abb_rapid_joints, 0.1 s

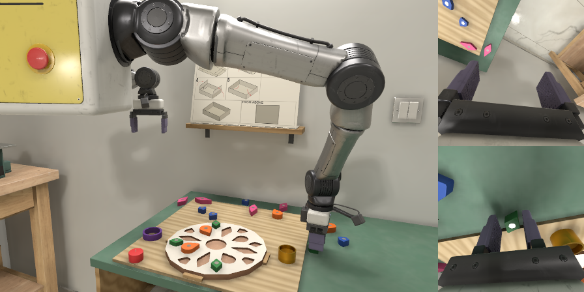R joints -16 81 -40 87 79 -34 -63, 223 -615 882, 0 0 -100, -93 37 0, 36. L joints 73 7 -82 97 74 -98 88, 442 -76 1166, 0 0 -100, 0 100 0, 94. Torso joints 550. Base. Camera -552 -378 1290, 98 6 -18, 6 -100 1
T_ROB_R: MoveAbsJ [-15.6,81.2,-40.1,87.3,78.7,-34.4,-62.8], vmax, fine, tool0;
T_ROB_R: g_MoveTo 36.1;
T_ROB_L: MoveAbsJ [73.2,6.6,-81.9,96.8,74.0,-97.8,88.0], vmax, fine, tool0;
T_ROB_L: g_MoveTo 94.0;
Set_torso [549.6];
Set_base [0.0,0.0,0.0];

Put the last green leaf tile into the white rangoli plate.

T_ROB_R: MoveAbsJ [-15.0,79.5,-40.1,85.8,77.9,-34.8,-63.5], vmax, fine, tool0;
